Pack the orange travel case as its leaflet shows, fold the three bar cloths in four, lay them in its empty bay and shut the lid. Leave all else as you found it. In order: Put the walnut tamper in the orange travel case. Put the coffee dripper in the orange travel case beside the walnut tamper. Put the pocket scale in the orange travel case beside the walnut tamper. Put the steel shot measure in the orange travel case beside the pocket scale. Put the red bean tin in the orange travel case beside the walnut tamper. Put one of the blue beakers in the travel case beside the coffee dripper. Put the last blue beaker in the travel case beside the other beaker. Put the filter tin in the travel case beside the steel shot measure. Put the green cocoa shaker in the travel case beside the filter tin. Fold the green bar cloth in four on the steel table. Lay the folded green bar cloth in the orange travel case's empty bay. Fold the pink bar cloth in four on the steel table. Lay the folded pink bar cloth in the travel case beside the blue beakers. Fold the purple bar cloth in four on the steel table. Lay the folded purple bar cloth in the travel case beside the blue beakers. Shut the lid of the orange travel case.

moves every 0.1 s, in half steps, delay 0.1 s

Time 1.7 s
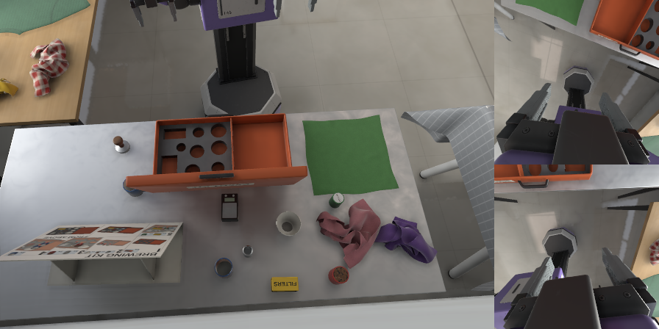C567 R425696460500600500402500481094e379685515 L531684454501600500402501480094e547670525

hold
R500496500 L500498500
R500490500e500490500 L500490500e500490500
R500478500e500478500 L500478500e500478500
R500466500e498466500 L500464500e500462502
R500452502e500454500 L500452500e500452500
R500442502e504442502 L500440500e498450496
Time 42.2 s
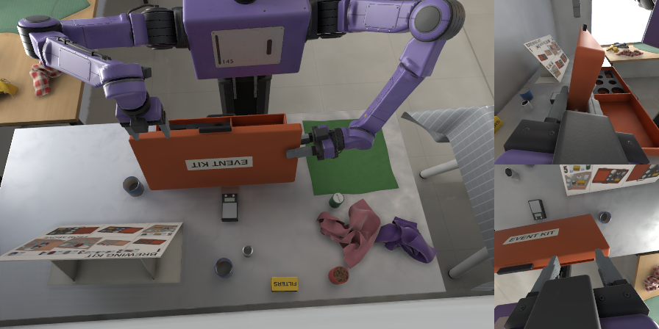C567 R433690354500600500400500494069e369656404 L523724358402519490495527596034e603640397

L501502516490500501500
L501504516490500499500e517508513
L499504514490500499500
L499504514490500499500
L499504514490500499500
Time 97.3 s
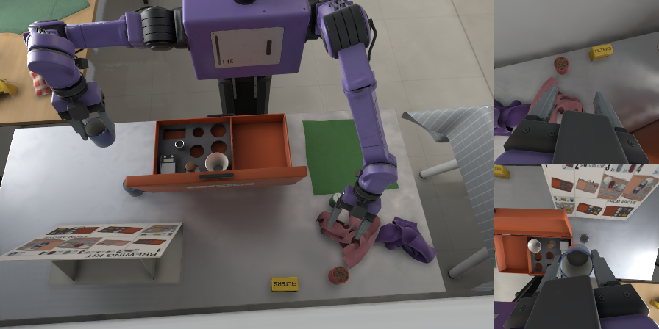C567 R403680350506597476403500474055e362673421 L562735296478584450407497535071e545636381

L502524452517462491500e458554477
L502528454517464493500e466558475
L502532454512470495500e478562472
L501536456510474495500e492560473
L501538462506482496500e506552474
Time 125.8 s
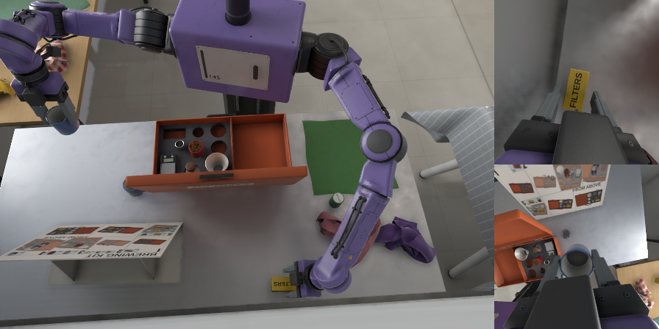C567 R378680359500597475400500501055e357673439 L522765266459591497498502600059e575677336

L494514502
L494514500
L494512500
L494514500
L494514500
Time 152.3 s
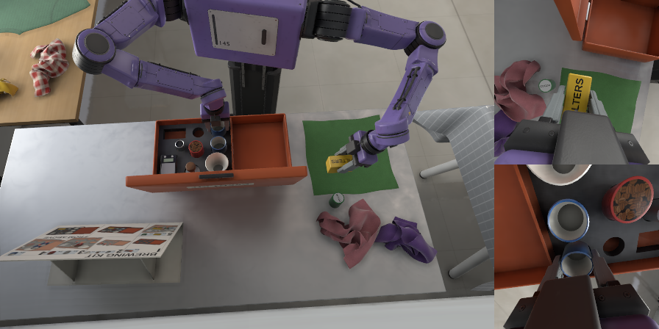C567 R468767402501600500400501494055e398665400 L567742354459591499496500600044e627691430

R500508500
R500500500
hold
hold
hold
hold
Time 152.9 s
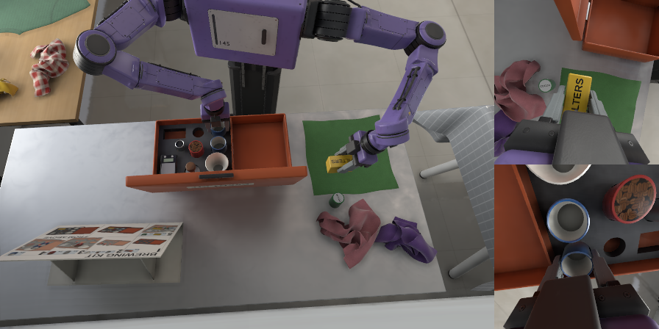C567 R468767402500600500400500494055e398665400 L567742354459591499496500600044e627691430

hold
R500500500500500500510
R500500500500500500505
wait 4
R500492500
R500484500
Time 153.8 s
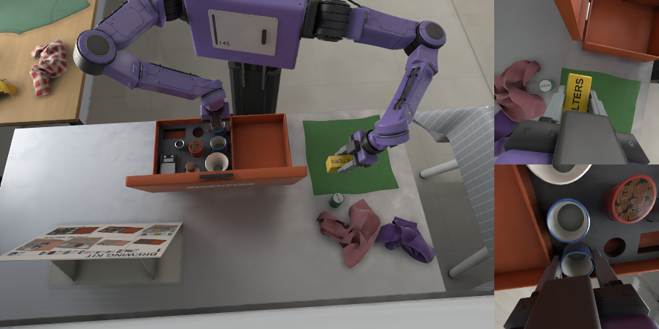C567 R468767402500600500400500494060e398665400 L567742354459591499496500600044e627691430

R500472500
R498464502 L498500502
R492454499 L489500507
R482448495e476466528 L477502512
R469446488e463468539 L460504521
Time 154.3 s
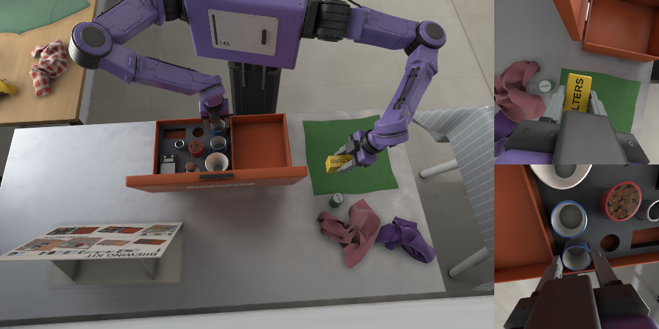C567 R467759401500600500400500494060e396660403 L565743354459591499496500600044e627691430

R453446480e450472552 L446504528
R436450473500502500500e437476565 L429506539
R420452468e430484579 L414508544
R408456465e427492589 L404508545
R403458462500500502500e429500593 L399508540
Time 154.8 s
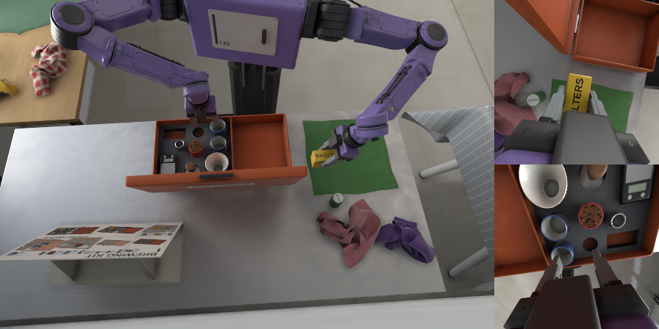C567 R454749396501600500400501494060e382655417 L551744361459591499496500600044e627688426

R396460466 L397506534
R394462470 L396504528500498502500
R390466476 L392502522
R387468481e450530604 L390502518
R384470489 L388502516
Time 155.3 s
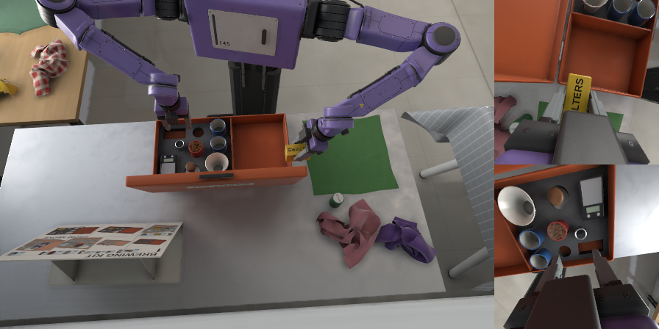C567 R433741389500600500400500494060e370658437 L530745367460591498495500600044e622672407

R384470493 L388502516
R384472495 L386502515e402430392
R384472495 L388502518e395446402
R384472495 L388500520500502502500e388460411
R382472495 L390500524e388464423
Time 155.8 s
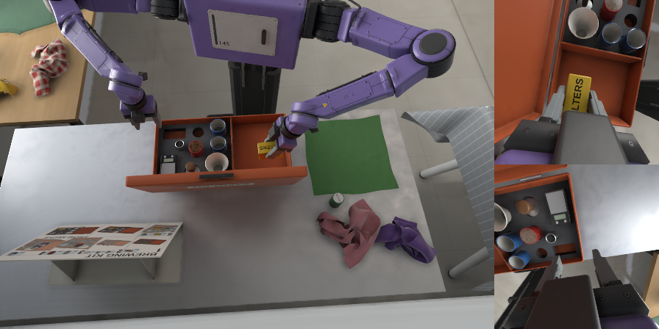C567 R410735387501600500400501494060e364667457 L508746369460592498495500600044e603657385

R382472495 L391498530e387470435
R384472495 L393498534e386476445
R394474496 L394498542e385480453
R410478497 L396498546e385484461
R428482499500500502500 L398498548e386488469
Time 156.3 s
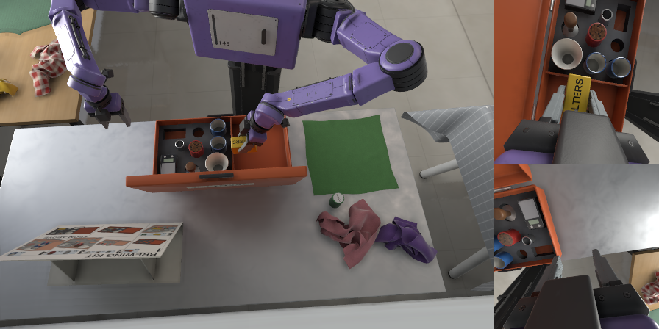C567 R387730386501600500400501494060e363675467 L486746376460592498496500600044e579652373

R448488498 L400496549e387492477
R468492500 L400496551
L398496548500500502500
L398498550
L400498549e394508502
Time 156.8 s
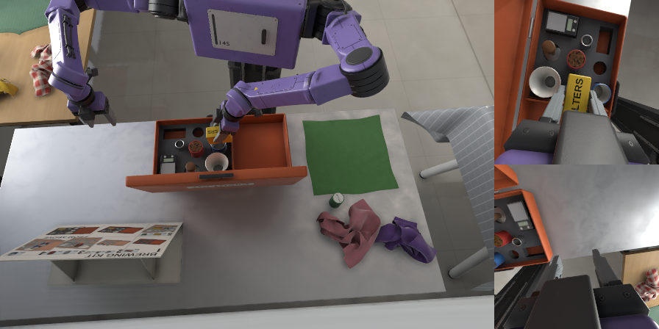C567 R380728386500600500400500494060e363676468 L466746386460592498496500600044e556650369

L402498547
L404500543
L407502539
L411506533e416522518
L414508528
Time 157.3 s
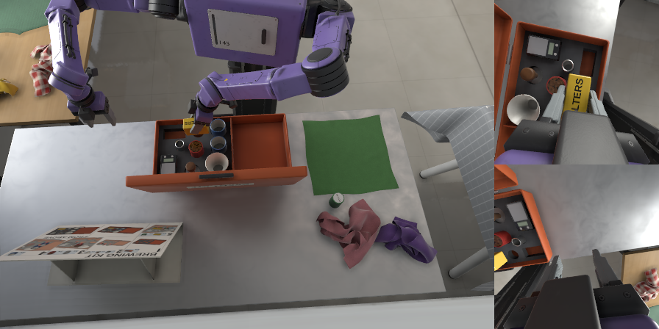C567 R380728386500600500400500494060e363676468 L446747394460592498496501600044e536652371

L418512524
L424514518502500502500
L433518517
L445526512e453534514
L455532511e459536513
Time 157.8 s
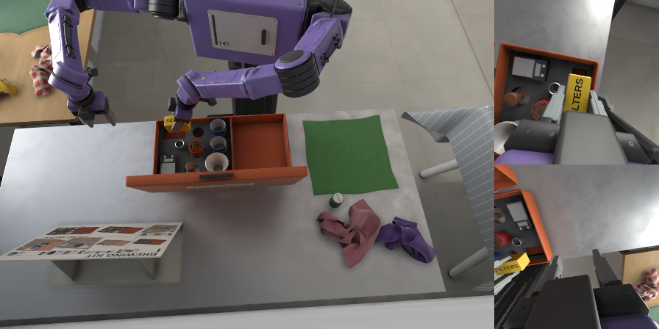C567 R380728386500600500400500494060e363676468 L431751398459591498496500600044e522659375

L469540506e467538510
L480542504e473534508
L490542501e484534503
L496538502e490536499
L500528500e496536496
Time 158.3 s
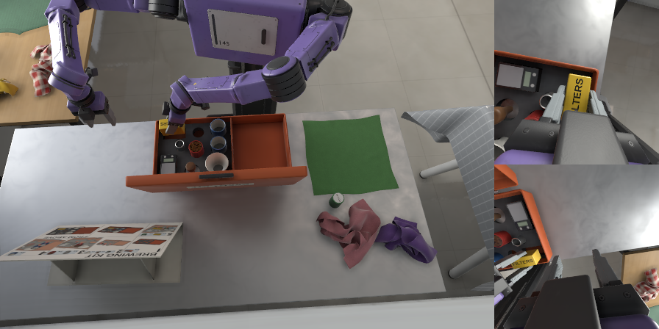C567 R380728386500600500400500494060e363676468 L426759399459591498496500600044e517666376

L500520500e505532492
Le504520494
hold
hold
hold
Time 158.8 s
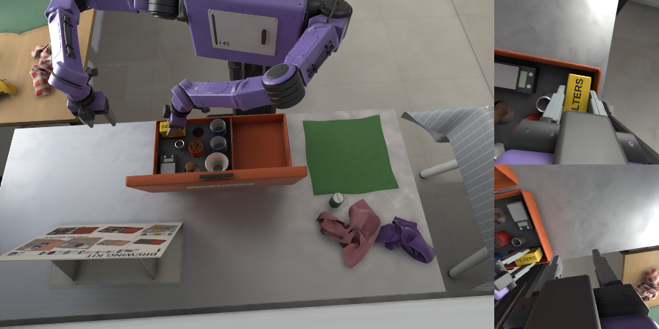C567 R380728386500600500400500494060e363676468 L426762399459591498496500600044e518670375

hold
L502500500498500502500
L502500500498500506500
L500500500497500510500
L500500500497500512500
L500500500497500510500
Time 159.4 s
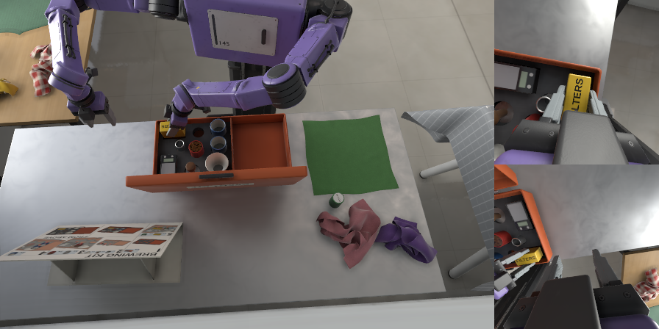C567 R380728386500600500400500494060e363676468 L426762399455589497496501600044e519670375

L500500500497500508500
L500500498498500506500
hold
hold
L502500500500500502500
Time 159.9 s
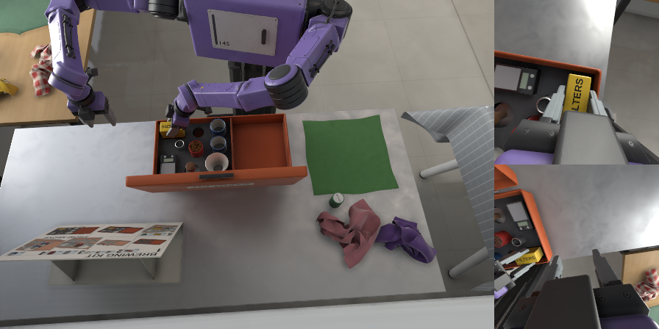C567 R380728386500600500400500494060e363676468 L426762399452587496496503600044e519670374

hold
hold
L500500500
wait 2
L500502500
L500504500
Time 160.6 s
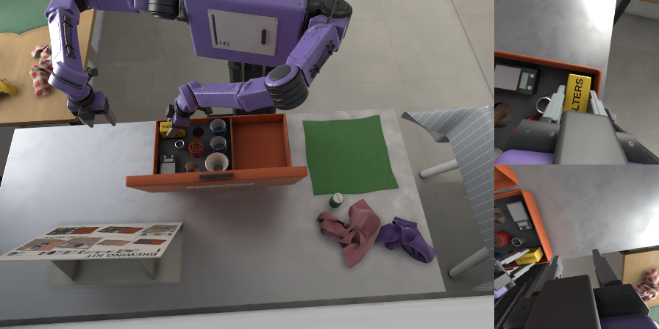C567 R380728386500600500400500494060e363676468 L426762399451587496496503600044e519670374

L500506500
L502508500
L502508500
L502508500
L500508500
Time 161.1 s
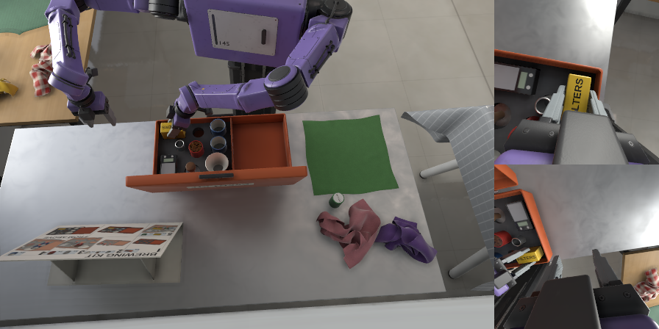C567 R380728386500600500400500494060e363676468 L426764399451587496496503600044e519671374

L500508500
L500510502
L500510502
L502510502
L502508500
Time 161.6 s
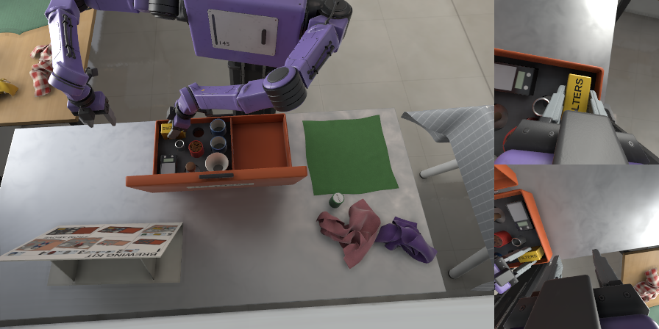C567 R380728386500600500400500494060e363676468 L426766399451587496496503600044e519672375

L502508500
L500508498
L500508500
L500508500e502512498
L500508500e504520496
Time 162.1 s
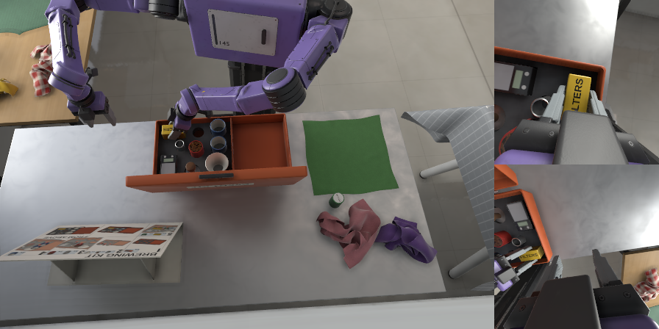C567 R380728386500600500400500494060e363676468 L426768399451587496496503600044e518674375

L500508500e511528491
L502508500e511532493
L502506500e508526495
L500500500e500502498
Le498492502
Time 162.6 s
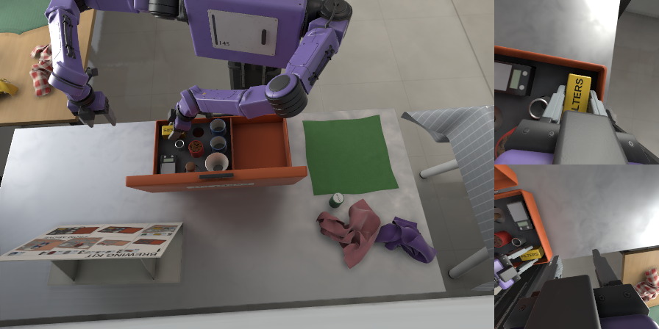C567 R380728386500600500400500494060e363677468 L426769399451587496496503600044e520678374

hold
hold
hold
hold
L502500500500500500506
hold
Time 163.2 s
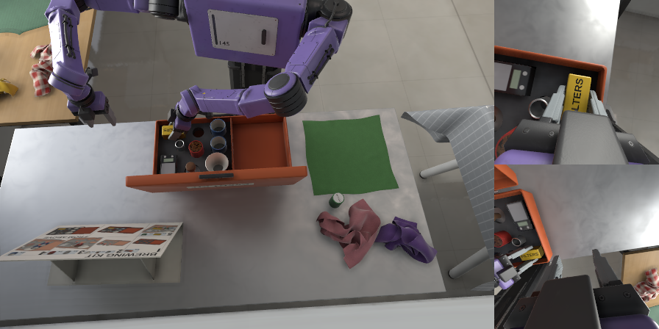C567 R380728386500600500400500494060e363677468 L426769399451587496496503600044e520677374

hold
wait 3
L502492500
L502484500
L504472502
L508462501
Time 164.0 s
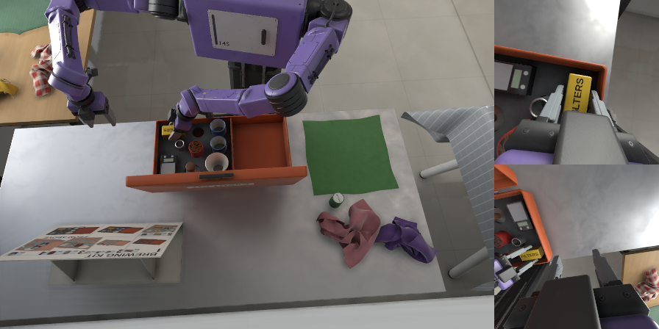C567 R380728386500600500400500494060e363677468 L426767399451587496496503600050e520675374

L514452497
L525444494500500498503
L539442489500498496500
L554442482502498494500e552452482
L570444475503498492500e568450479
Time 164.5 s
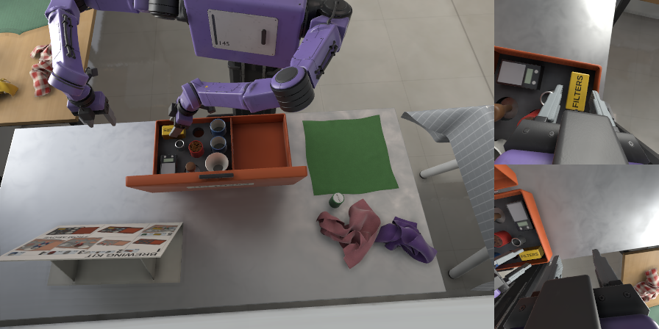C567 R380728386500600500400500494060e363677468 L431757398452588496495502600053e526666372

L585448468503498490500e582448478
L597454461503498490500e592448481
L604460458503498490500e600456484
L610470454503500490500e605464488
L612478454503500490500e609472492
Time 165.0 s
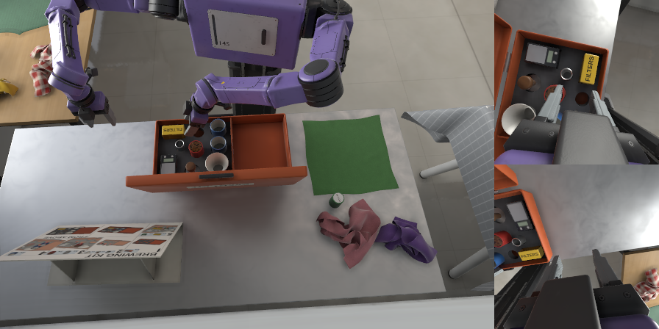C567 R380728386500600500400500494060e363677468 L449747391457590497494501600053e545657368

L614488453501500492500e613482497
L614494451501500492500e616490501
L614500449e620498507
L614502449500500494500e617500515
L616504449500500494500e619504523
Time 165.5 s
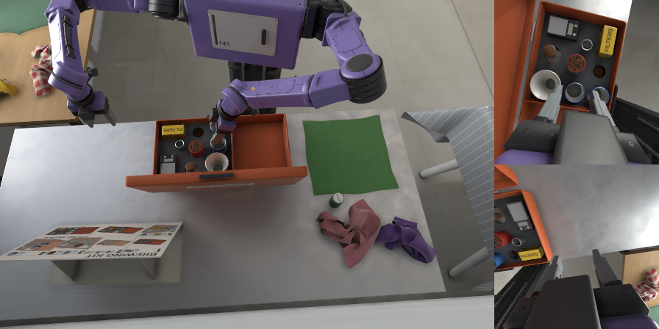C567 R380728386500600500400500494060e363677468 L472745382461592498494500600053e569654369

L616502451501498492500e616504531
L616502453501500492500e618514537
L618502457501500492500
L619504461501500492500
L623504467501500492500
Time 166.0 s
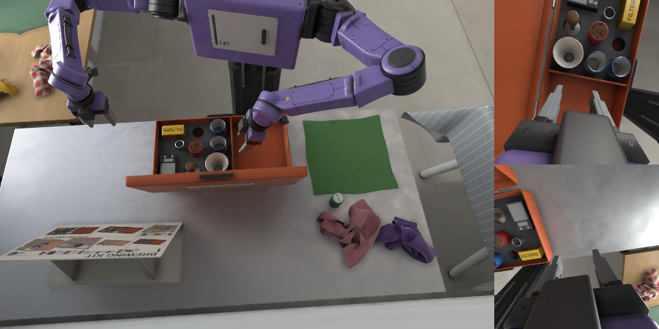C567 R380728386500600500400500494060e363676468 L495744373465594498494500600053e593657377

L624504473499500492500
L626504482501500492500e608538584
L628504484501500490500e603548592
L627504486501500490500e595558599
L626502482501498490500e584566605
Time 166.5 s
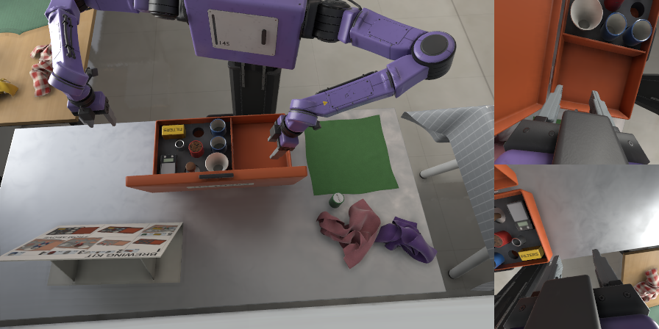C567 R380728386500600500400500494060e363677468 L520745368469595498494500600053e614664395

L624504479501498490500
L621504471
L617504463501500492500
L610504450
L605504440500500494500
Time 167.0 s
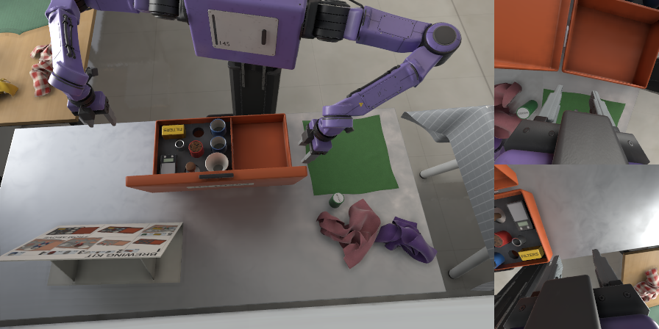C567 R381728386500600500400500494060e363677468 L544745363473596498494500600053e626679415

L598504429
L590506425500500496503
L578510424
L568514423
L556520424
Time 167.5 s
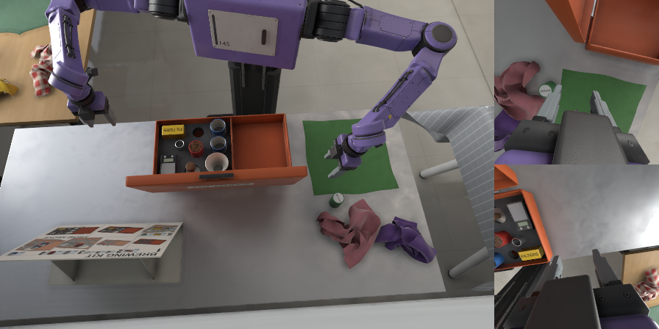C567 R380728386500600500400500494060e363677468 L563746349475597499494500600056e626680416

L546524427
L535526436
L528524446
L519518459
L514514469
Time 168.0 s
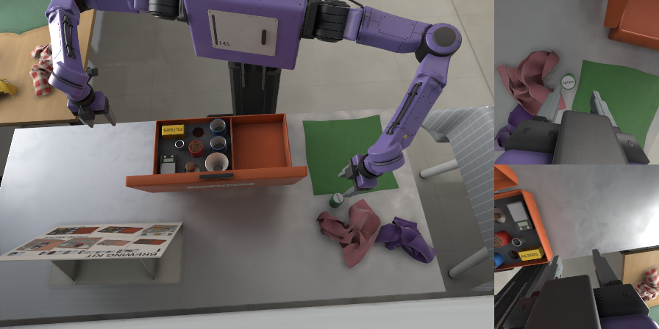C567 R380728386500600500400500494060e363677468 L572751336476597499494500600056e622673407

hold
L505504490
hold
hold
hold
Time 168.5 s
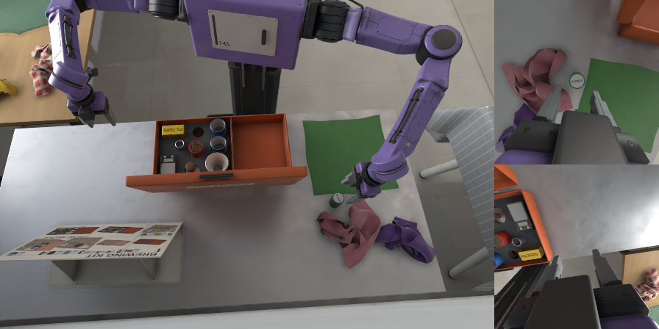C567 R380728386500600500400500494060e363677468 L573752333476597498494500600056e621672405

L498506502
L496512502
L494522502
L490530501500500500497
L488540501
L486548501
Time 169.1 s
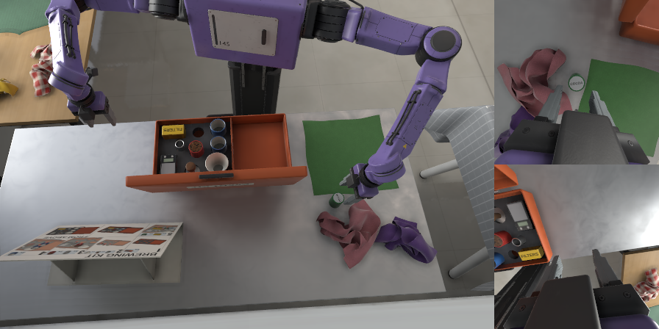C567 R380728386500600500400500494060e363677468 L572757333476597499494500600053e620671403

L486548501
L488546501
L488542501
L490538501
L492532501
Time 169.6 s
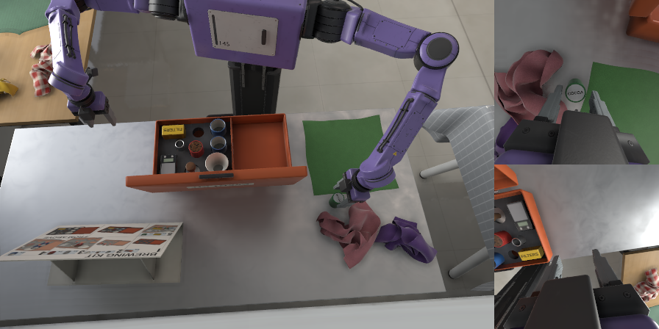C567 R380728386500600500400500494060e363677468 L569766333476597499494500600053e617671398

L494526500
L496518500
L496514500
hold
hold
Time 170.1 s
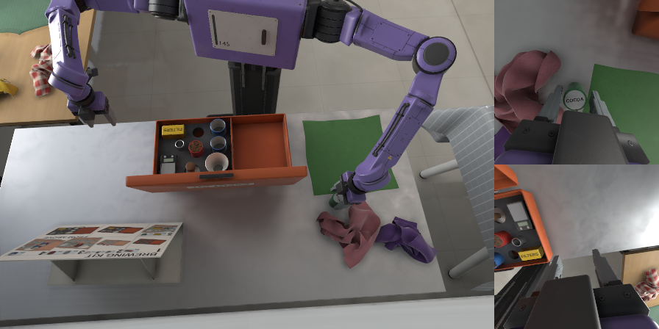C567 R380728386500600500400500494060e363677468 L568770333476597498494500600053e616671396

hold
hold
L500500500500500500495
hold
L500500500500500500495
L500500500500500500495
